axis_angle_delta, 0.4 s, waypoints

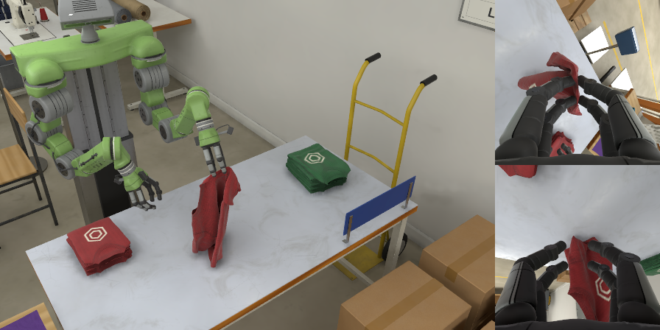R 434 -18 213, 30 33 -90, -59 80 10, 32, tips 19 -24 146, 18 24 146, -18 24 147, -18 -24 147. L 589 177 359, 54 -6 -84, 69 -54 48, 0, tips 19 5 147, 18 -10 146, -18 -8 147, -18 8 148. Base. Camera 1750 -541 1322, -67 48 -57, 59 81 -1

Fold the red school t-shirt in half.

right position: 2.5 0.8 1.9; rotation: 0.29 -0.71 0.65 8.9; thumb: 0.0 -0.1 0.0; index: 0.0 0.0 0.0; middle: 0.0 0.0 0.0; ring: 0.0 0.0 0.0
left position: 2.4 0.4 7.9; rotation: -0.43 -0.90 0.09 9.2; thumb: 0.0 -3.3 -2.3; index: 0.0 4.3 -3.1; middle: 0.0 4.4 -3.3; ring: 0.0 -4.7 -3.8
base: 0.0 0.0 0.0
